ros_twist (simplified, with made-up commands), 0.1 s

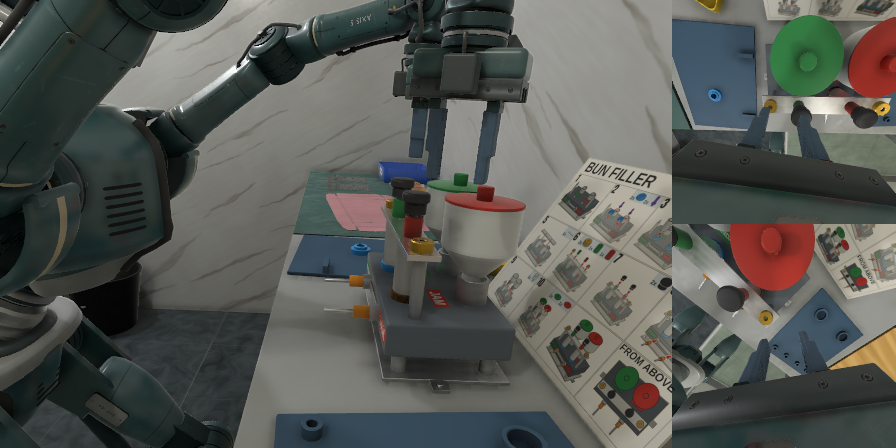R 533 -156 270, -1 -1 -100, 86 -51 -1, 41. L 531 74 271, -1 3 -100, -21 -98 -3, 40. Base. Camera 394 -632 330, 2 97 -26, 100 -1 5

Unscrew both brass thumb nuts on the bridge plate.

right_twist: {linear: {x: -0.059, y: 0.073, z: -0.088}, angular: {x: 0.00, y: 0.00, z: 0.13}}
right_gripper: {position: 0.041}
left_twist: {linear: {x: -0.062, y: 0.078, z: -0.086}, angular: {x: -0.03, y: 0.03, z: -0.28}}
left_gripper: {position: 0.040}
cmd_vel: {linear: {x: 0.000, y: 0.000}, angular: {z: 0.00}}
